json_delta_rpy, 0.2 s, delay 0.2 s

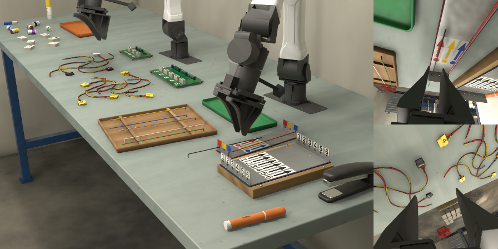R 353 -321 941, 32 19 -93, 20 95 26, 75. L 363 440 862, 44 0 -90, 3 100 1, 24. Camera 1158 1429 1406, -50 -78 -38, -83 55 -3

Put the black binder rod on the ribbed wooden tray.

{"left": {"position": {"x": 20.1, "y": -1.9, "z": 1.9}, "rotation": {"roll": -0.7, "pitch": -1.0, "yaw": 0.1}}}
